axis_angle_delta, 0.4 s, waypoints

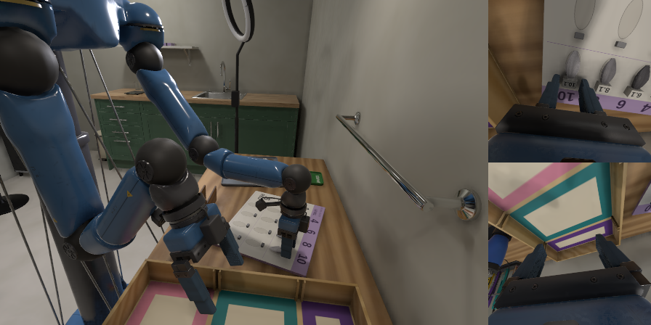R 462 -316 189, 44 -12 -89, 25 97 0, 94. L 592 -44 36, 0 0 -100, 28 96 0, 38. Base. Camera 539 -617 540, -13 91 -39, 99 15 2

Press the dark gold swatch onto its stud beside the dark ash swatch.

right position: 0.0 0.0 0.0
left position: -1.0 3.3 2.6; rotation: -0.05 -0.07 1.00 0.5
base: 0.0 0.0 0.0
